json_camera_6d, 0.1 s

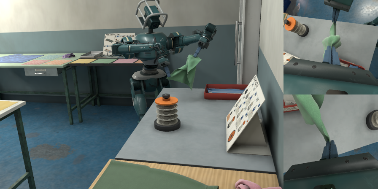R 186 -130 2059, 34 94 -6, -32 5 -95, 2. L 361 -262 2034, -49 87 3, 18 7 98, 3. Base. Camera 712, -6 -95 -31
{"right": {"position": [0.186, -0.130, 2.059], "rotation": [0.884, -0.343, -0.318, -0.320, 0.054, -0.946], "gripper": 0.002}, "left": {"position": [0.361, -0.262, 2.034], "rotation": [-0.855, -0.481, 0.194, 0.182, 0.071, 0.981], "gripper": 0.003}, "base": [0.000, 0.000, 0.000]}

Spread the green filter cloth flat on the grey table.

{"right": {"position": [0.181, -0.126, 2.059], "rotation": [0.884, -0.340, -0.320, -0.321, 0.053, -0.945], "gripper": 0.003}, "left": {"position": [0.362, -0.262, 2.034], "rotation": [-0.856, -0.480, 0.194, 0.182, 0.071, 0.981], "gripper": 0.005}, "base": [0.000, 0.000, 0.000]}
